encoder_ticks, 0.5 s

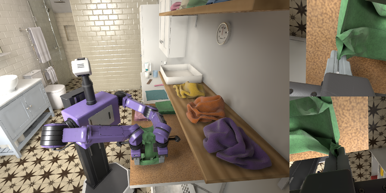R joints 132 23 54 102 -30 -82 45, 468 -72 939, 0 0 -100, 61 -79 0, 6. L joints 80 5 119 64 12 143 34, 575 12 940, 0 1 -100, -61 79 1, 5. Torso joints 663. Base. Camera 837 -496 1647, -51 72 -47, 83 56 -3
3551,2306,2657,3210,1708,1120,2563,6,2962,2107,3401,2776,2180,3676,2434,5,663,0,0,2048

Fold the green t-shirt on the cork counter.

3635,2237,2699,3219,1793,1067,2643,4,3004,2256,3384,2976,2301,3690,2506,2,664,0,0,2048
